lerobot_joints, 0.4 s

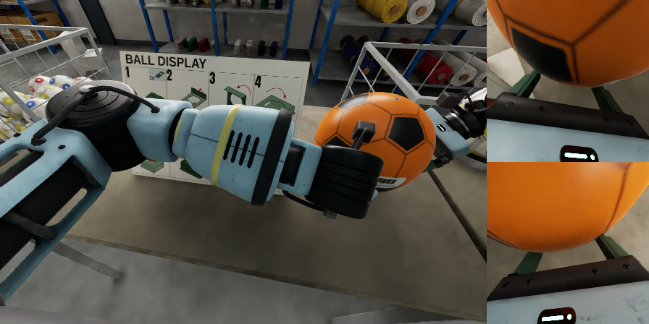R joints 91 45 -32 73 -81 102 -83, 587 -318 870, -3 67 -74, 97 20 14, 98. L joints 126 -2 -94 102 -131 76 67, 494 -163 875, 60 -34 -73, -63 -76 -16, 98. Torso joints 303. Base. Camera 225 8 1203, 67 7 -74, 11 -99 0
{"right_j1.pos": 90.8, "right_j2.pos": 45.4, "right_j3.pos": -31.9, "right_j4.pos": 72.8, "right_j5.pos": -80.9, "right_j6.pos": 101.8, "right_j7.pos": -82.8, "right_grip.pos": 89, "left_j1.pos": 125.9, "left_j2.pos": -1.7, "left_j3.pos": -93.8, "left_j4.pos": 102.1, "left_j5.pos": -131.4, "left_j6.pos": 76.0, "left_j7.pos": 67.5, "left_grip.pos": 89, "t1.pos": 303.5, "forward.pos": 0.0, "left.pos": 0.0, "turn_left.pos": 0.0}

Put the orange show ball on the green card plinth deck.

{"right_j1.pos": 87.5, "right_j2.pos": 52.8, "right_j3.pos": -27.1, "right_j4.pos": 84.9, "right_j5.pos": -77.3, "right_j6.pos": 98.0, "right_j7.pos": -69.3, "right_grip.pos": 89, "left_j1.pos": 129.1, "left_j2.pos": 1.9, "left_j3.pos": -89.4, "left_j4.pos": 102.7, "left_j5.pos": -124.3, "left_j6.pos": 70.4, "left_j7.pos": 55.3, "left_grip.pos": 89, "t1.pos": 305.2, "forward.pos": 0.0, "left.pos": 0.0, "turn_left.pos": 0.0}
